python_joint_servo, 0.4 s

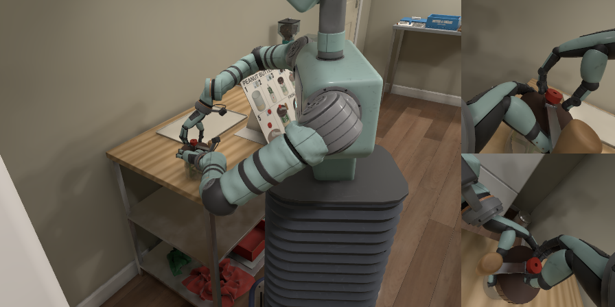R joints 40 69 -53 124 64 -66 58, 424 -209 145, -1 -2 -100, 88 47 -2, 31, tips 12 17 104, 20 60 105, 6 61 105. L joints 54 12 -84 81 140 37 -22, 425 -201 104, 0 -93 -37, -100 0 -1, 81, tips 12 17 100, 18 -92 102, 4 -91 104. Torso joints 318. Base. Camera 185 883 779, 8 -84 -53, -100 -7 -4
right.servo_j([0.703, 1.203, -0.917, 2.165, 1.115, -1.144, 1.018])
right.gripper.move(0.031)
right.move_thumb(0.012, 0.017, 0.104)
right.move_index(0.020, 0.060, 0.105)
right.move_middle(0.006, 0.061, 0.105)
left.servo_j([0.945, 0.209, -1.468, 1.410, 2.451, 0.645, -0.384])
left.gripper.move(0.081)
left.move_thumb(0.012, 0.017, 0.100)
left.move_index(0.018, -0.092, 0.102)
left.move_middle(0.004, -0.091, 0.104)
torso.move(0.318)
base.move(0.000, 0.000, 0.000)

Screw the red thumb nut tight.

right.servo_j([0.840, 1.199, -0.988, 1.854, 2.012, -1.040, -0.453])
right.gripper.move(0.032)
right.move_thumb(0.013, 0.017, 0.104)
right.move_index(0.020, 0.061, 0.105)
right.move_middle(0.006, 0.062, 0.105)
left.servo_j([0.949, 0.209, -1.471, 1.409, 2.467, 0.642, -0.383])
left.move_thumb(0.013, 0.011, 0.102)
left.move_index(0.016, -0.079, 0.105)
left.move_middle(0.004, -0.083, 0.106)
base.move(0.000, 0.000, -0.001)
